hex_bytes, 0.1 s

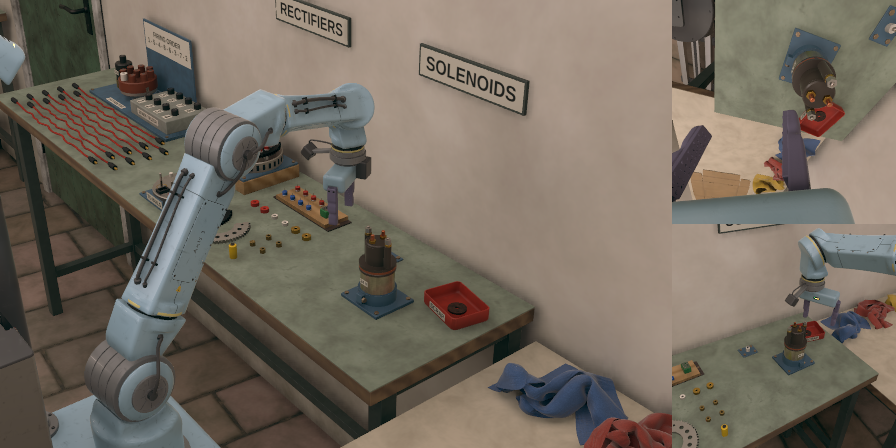R 15 833 1612, 0 100 0, 37 0 93, 72. Camera 1080, 0 48 88, 100 1 0

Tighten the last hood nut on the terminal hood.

85376F7FF7F77F968400F
